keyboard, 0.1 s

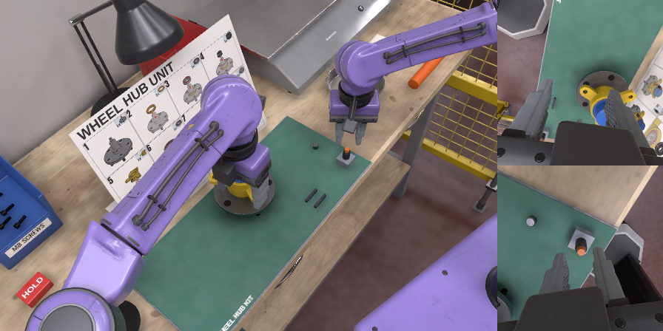R 164 795 665, 0 100 0, 100 0 -7, 31. L -58 669 451, 0 100 1, -83 -1 55, 63. Base. Camera 888, -6 80 60, 100 7 0

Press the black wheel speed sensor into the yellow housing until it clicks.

R> d1 f14 L> d2 r8 s19
